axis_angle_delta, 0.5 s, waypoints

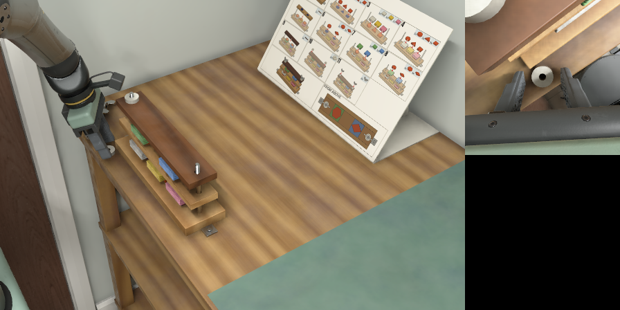R 406 214 842, 24 -14 -96, -51 -86 0, 44. Camera 90 -766 1662, 41 64 -65, 84 -54 0

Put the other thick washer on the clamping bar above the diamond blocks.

position: 0.0 0.0 -0.7; rotation: 0.14 -0.76 0.64 0.1; gripper: 0.0
